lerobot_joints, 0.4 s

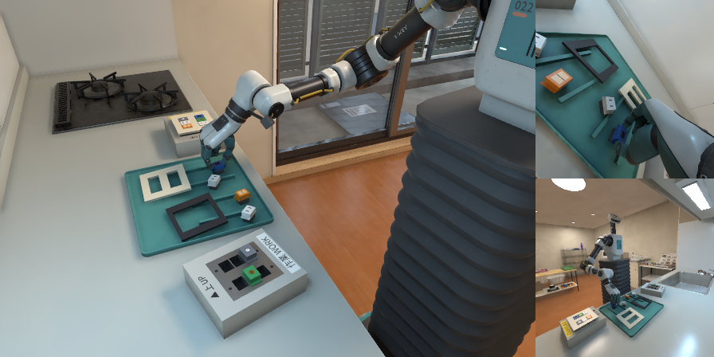R joints -7 44 97 30 -52 4, 426 -491 35, 1 -19 -98, 100 3 0, 11, tips 15 29 124, 16 65 125, 7 44 72, -10 40 63, -21 40 57. Torso joints 439. Base. Camera 768 357 616, -42 -71 -57, -86 51 0
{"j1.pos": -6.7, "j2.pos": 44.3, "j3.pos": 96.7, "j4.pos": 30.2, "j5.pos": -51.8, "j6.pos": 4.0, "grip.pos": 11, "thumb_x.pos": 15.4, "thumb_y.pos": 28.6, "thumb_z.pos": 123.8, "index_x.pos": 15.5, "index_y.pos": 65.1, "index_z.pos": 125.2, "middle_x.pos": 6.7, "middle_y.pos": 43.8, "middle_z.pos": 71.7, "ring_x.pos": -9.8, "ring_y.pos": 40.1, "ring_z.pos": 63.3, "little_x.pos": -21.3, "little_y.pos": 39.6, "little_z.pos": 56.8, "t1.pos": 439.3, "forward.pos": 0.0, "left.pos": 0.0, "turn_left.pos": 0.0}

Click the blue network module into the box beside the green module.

{"j1.pos": -7.1, "j2.pos": 46.1, "j3.pos": 98.2, "j4.pos": 31.5, "j5.pos": -52.3, "j6.pos": 4.8, "grip.pos": 0, "thumb_x.pos": 16.0, "thumb_y.pos": 40.7, "thumb_z.pos": 120.8, "index_x.pos": 17.1, "index_y.pos": 51.3, "index_z.pos": 121.4, "middle_x.pos": 6.8, "middle_y.pos": 43.9, "middle_z.pos": 66.8, "ring_x.pos": -9.7, "ring_y.pos": 40.1, "ring_z.pos": 58.6, "little_x.pos": -20.9, "little_y.pos": 39.8, "little_z.pos": 53.7, "t1.pos": 439.2, "forward.pos": 0.1, "left.pos": 0.1, "turn_left.pos": 0.0}
